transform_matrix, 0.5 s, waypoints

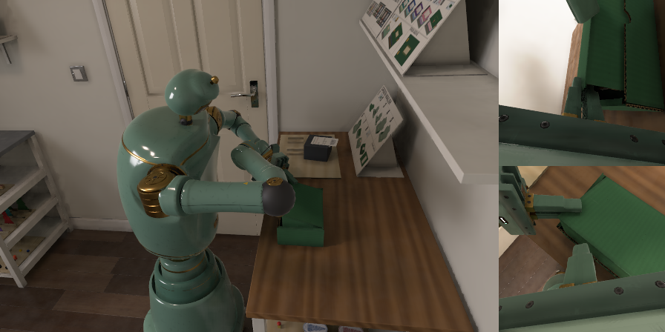R 375 78 139, 42 42 -81, 77 -64 6, 0. L 428 144 107, 67 -70 -25, -29 7 -95, 4. Base. Camera 485 -972 845, -16 85 -51, 99 15 -7
right matrix: 0.489 0.767 0.416 0.375 0.642 -0.639 0.423 0.078 0.590 0.060 -0.805 0.139; gripper: 0.000
left matrix: -0.683 -0.291 0.670 0.428 -0.713 0.069 -0.698 0.144 0.157 -0.954 -0.254 0.107; gripper: 0.004
base: 0.000 0.000 0.000

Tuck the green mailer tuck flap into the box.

right matrix: 0.654 0.725 0.217 0.418 0.692 -0.688 0.218 0.055 0.307 0.007 -0.952 0.132
left matrix: -0.682 -0.307 0.664 0.428 -0.712 0.073 -0.698 0.144 0.166 -0.949 -0.268 0.106; gripper: 0.000
base: 0.000 0.000 0.001
